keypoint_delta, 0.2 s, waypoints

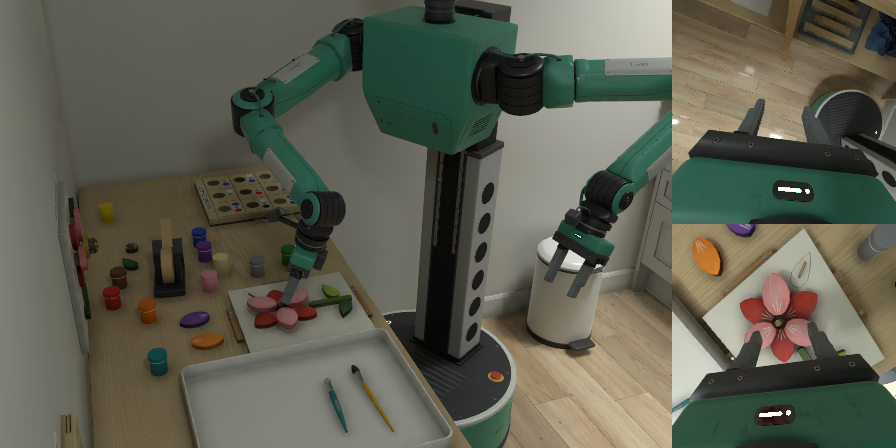R -93 862 1321, -34 94 4, 14 1 99, 68. L 467 814 1267, -37 91 -20, -48 0 88, 56. Base. Camera 936, 0 47 88, 100 -1 0

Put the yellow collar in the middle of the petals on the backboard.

R530490533507500493493500495 L500500500500500500500500500 B500500500
